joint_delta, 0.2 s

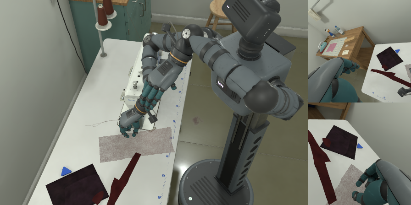R joints 42 60 -72 120 20 -73 91, 419 -211 134, 2 8 -100, 94 -35 0, 3, tips 15 33 125, 16 60 126, 6 43 74, -10 40 66, -22 39 60. L joints 133 11 -87 98 -84 93 -92, 379 -55 511, 0 0 -100, -100 0 0, 96, tips 15 12 123, 21 -106 124, 4 -106 125, -13 -107 122, -28 -104 102. Torso joints 811. Camera 758 499 1264, -35 -54 -76, -83 56 -1

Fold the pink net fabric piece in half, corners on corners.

R470400485401433501531501t500500500i499501500m500499500r500500500l500500500
